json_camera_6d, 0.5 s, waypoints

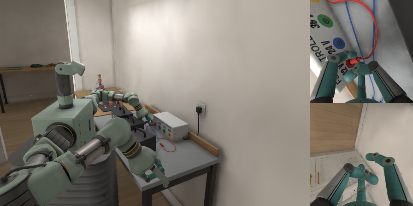R 19 265 697, 55 75 36, 81 -58 -3, 31, tips 0 29 102, 19 10 146, -18 10 147. L -39 168 1546, 50 83 26, -78 56 -30, 31, tips 0 -29 103, 18 -10 144, -18 -10 144. Base. Camera 685, 1 -95 -31
{"right": {"position": [0.019, 0.265, 0.697], "rotation": [-0.188, -0.309, 0.932, 0.812, -0.584, -0.030], "gripper": 0.031, "thumb": [0.000, 0.029, 0.102], "index": [0.019, 0.010, 0.146], "middle": [-0.018, 0.010, 0.147]}, "left": {"position": [-0.039, 0.168, 1.546], "rotation": [0.391, 0.053, -0.919, -0.776, 0.556, -0.298], "gripper": 0.031, "thumb": [0.000, -0.029, 0.103], "index": [0.018, -0.010, 0.144], "middle": [-0.018, -0.010, 0.144]}, "base": [0.000, 0.000, 0.000]}

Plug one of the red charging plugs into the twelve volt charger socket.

{"right": {"position": [0.020, 0.265, 0.697], "rotation": [-0.188, -0.311, 0.932, 0.812, -0.583, -0.031], "gripper": 0.031, "thumb": [0.000, 0.028, 0.102], "index": [0.018, 0.010, 0.146], "middle": [-0.018, 0.010, 0.147]}, "left": {"position": [-0.039, 0.168, 1.546], "rotation": [0.391, 0.054, -0.919, -0.776, 0.557, -0.297], "gripper": 0.031, "thumb": [0.000, -0.029, 0.103], "index": [0.018, -0.010, 0.147], "middle": [-0.019, -0.011, 0.146]}, "base": [0.000, 0.000, 0.000]}
